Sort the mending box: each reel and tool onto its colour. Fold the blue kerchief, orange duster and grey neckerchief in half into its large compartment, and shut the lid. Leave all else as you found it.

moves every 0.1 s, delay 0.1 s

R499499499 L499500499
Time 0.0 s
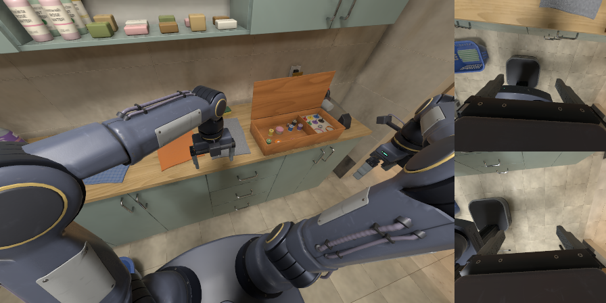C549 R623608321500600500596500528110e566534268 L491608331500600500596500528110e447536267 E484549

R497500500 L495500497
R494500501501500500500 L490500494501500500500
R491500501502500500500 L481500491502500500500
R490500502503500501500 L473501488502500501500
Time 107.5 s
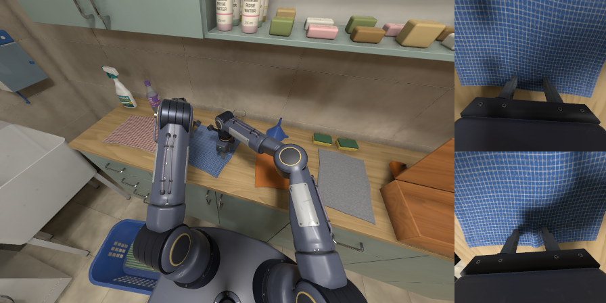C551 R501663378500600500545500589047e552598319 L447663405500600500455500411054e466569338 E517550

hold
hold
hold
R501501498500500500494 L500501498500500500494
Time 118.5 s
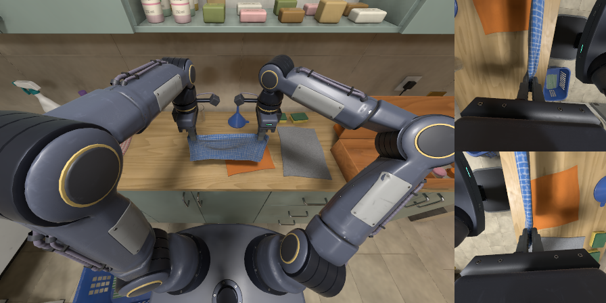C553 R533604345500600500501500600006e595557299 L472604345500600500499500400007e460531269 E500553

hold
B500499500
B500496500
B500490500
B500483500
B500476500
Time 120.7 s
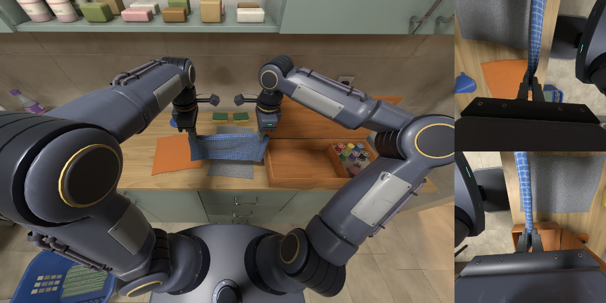C553 R533604345500600500501500600006e596557299 L472604345500600500499500400007e461531269 E500553

L498500500 B500430501
B500431501
B500433500
B499436500
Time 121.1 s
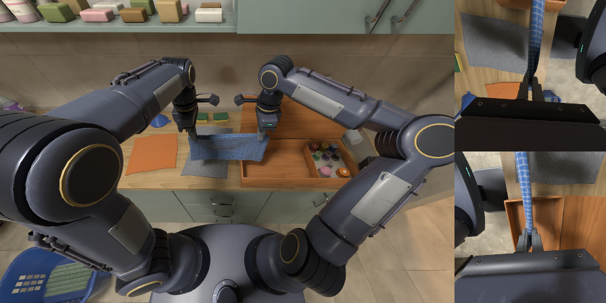C553 R533604345500600500501500600006e595557299 L472604345500600500499500400007e460531269 E500553

B499440500
B500443500
B500446500
B500451500
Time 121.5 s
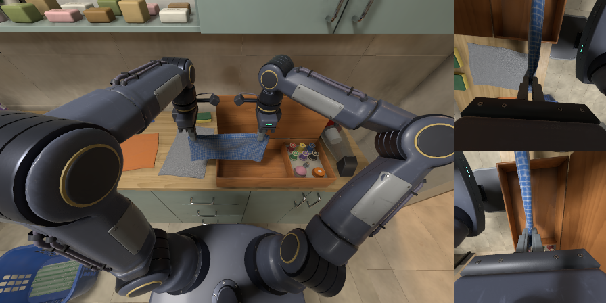C553 R533604345500600500501500600006e595557299 L472604345500600500499500400007e460531269 E500553

B500456500
B500462501
B499468501
B499474500
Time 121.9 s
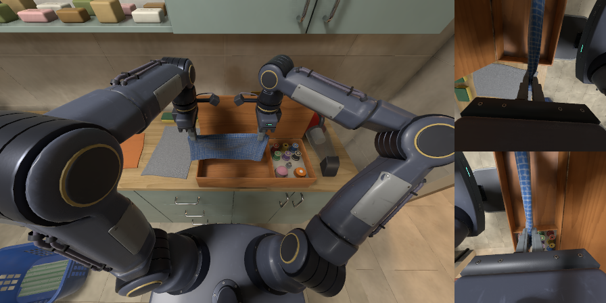C553 R533605345500600500501500600006e594557299 L472604345500600500499500400007e460531269 E500553

B500480500
B500487500
B500493500
hold
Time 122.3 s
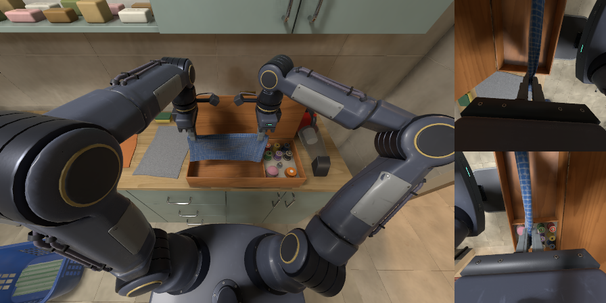C553 R533605345500600500501500600006e594557299 L472604345500600500499500400007e460531269 E500553

hold
hold
hold
hold
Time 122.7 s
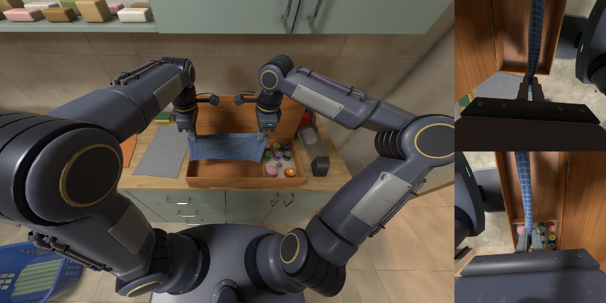C553 R533604345500600500501500600006e595557299 L472605345500600500499500400007e460531269 E500553

hold
hold
hold
hold
